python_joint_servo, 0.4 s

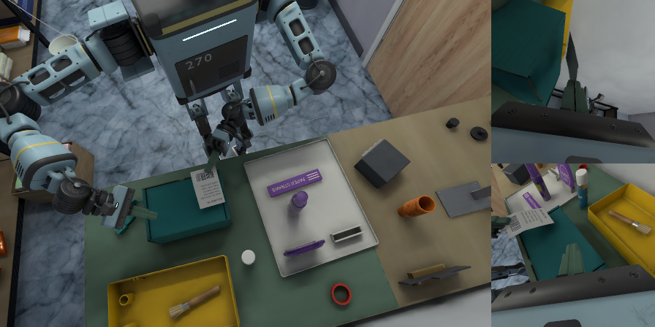R joints 118 81 -116 99 -49 44 -57, 488 -386 198, 45 61 -65, 81 -59 0, 0. L joints 82 9 -104 108 -25 -54 13, 423 -179 178, 66 -75 -9, 11 -2 99, 0. Torso joints 503. Base. Camera 743 -179 940, -34 14 -93, 45 89 -3
right.servo_j([2.053, 1.409, -2.026, 1.728, -0.855, 0.775, -0.988])
right.gripper.move(0.000)
left.servo_j([1.427, 0.160, -1.820, 1.885, -0.434, -0.948, 0.221])
left.gripper.move(0.000)
torso.move(0.503)
base.move(0.000, 0.000, 0.000)

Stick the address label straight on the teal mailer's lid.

right.servo_j([2.052, 1.409, -2.027, 1.729, -0.855, 0.774, -0.988])
left.servo_j([1.424, -0.057, -1.800, 1.664, -0.361, -0.885, 0.214])
